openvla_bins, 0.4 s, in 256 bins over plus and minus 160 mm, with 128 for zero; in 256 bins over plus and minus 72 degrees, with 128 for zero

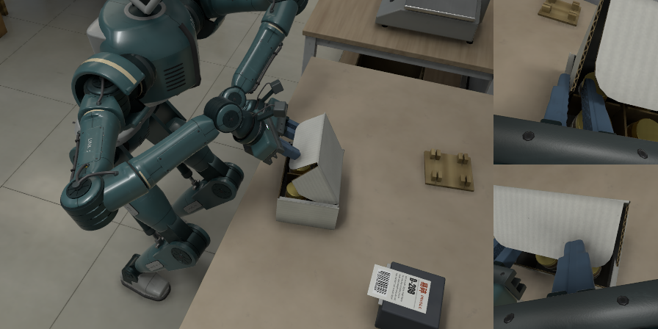R 103 -25 1157, 72 35 60, 23 70 -68, 0. L 150 -66 1286, 89 40 21, -15 70 -70, 15. Base. Camera 1001, 1 -69 -72

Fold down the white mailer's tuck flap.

128 128 128 128 128 128 0 105 115 124 129 128 130 35 128 128 128
